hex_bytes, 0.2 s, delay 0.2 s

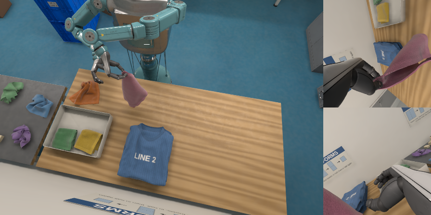R -371 961 583, 70 25 -67, -69 0 -72, 44, tips 15 18 124, 21 76 126, 4 76 125. L -195 765 494, 86 50 -6, 29 -39 88, 0, tips 16 -46 122, 21 -56 125, 3 -53 124. Base. Camera 1982, -1 93 37, 100 1 0

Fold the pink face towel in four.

8008008008008008008B0800800800800800800800800800800800800800800800FFF800800800800800800800800800800800800
